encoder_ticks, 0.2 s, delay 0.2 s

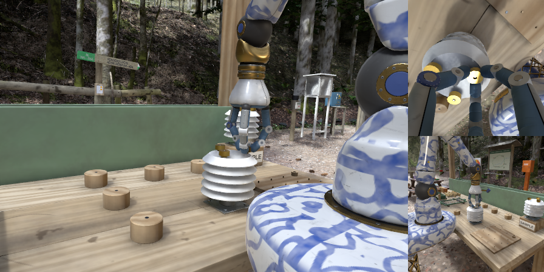R joints -16 6 -22 133 3 41 166, 369 -24 141, 1 0 -100, -99 -11 0, 18, tips 0 -18 146, 15 7 146, -15 7 146. Torso joints 521. Camera -109 438 266, 80 -57 -16, -58 -82 4
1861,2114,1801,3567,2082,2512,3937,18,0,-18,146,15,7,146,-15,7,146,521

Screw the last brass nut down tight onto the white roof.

1870,2114,1810,3567,2081,2511,3839,20,0,-19,146,16,7,146,-16,9,146,521
